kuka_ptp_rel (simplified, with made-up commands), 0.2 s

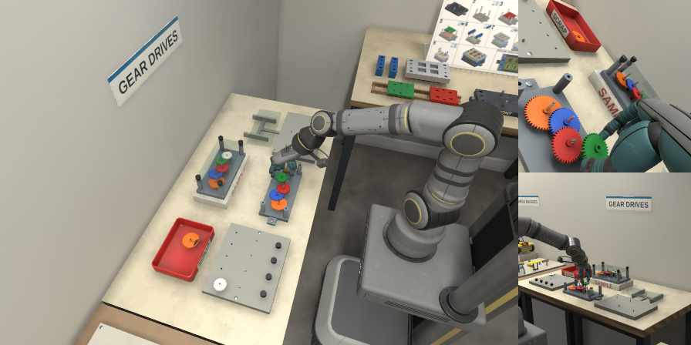R joints 58 -5 43 123 40 35 -60, 454 -23 62, 0 0 -100, 95 30 0, 17, tips 14 19 105, 13 58 105, 6 38 53. Torso joints 387. Base. Camera 317 586 791, 21 -62 -75, -95 -31 -1

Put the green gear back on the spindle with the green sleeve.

PTP_REL {A1 -0.12, A2 0.09, A3 -0.02, A4 0.36, A5 0.26, A6 -0.40, A7 -0.32}
GRIP(1.6)
